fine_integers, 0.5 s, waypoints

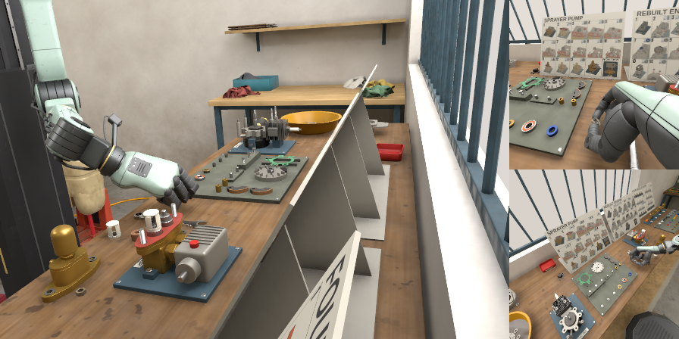R 493 -126 21, 9 59 -80, 99 -11 2, 1, tips 23 40 128, 24 68 131, 9 53 80, -13 50 71. Base. Camera 936 -872 363, -32 89 -32, 95 31 -7
49346,-12632,2103,-19704,-17704,-6772,110,2261,4022,12817,2445,6780,13082,851,5304,7983,-1344,5044,7062,0,0,0

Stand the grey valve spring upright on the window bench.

49360,-11808,226,-19554,-17576,-6936,28,2284,4314,12748,2545,6424,12978,852,5301,8124,-1344,4944,7258,-2,0,-1
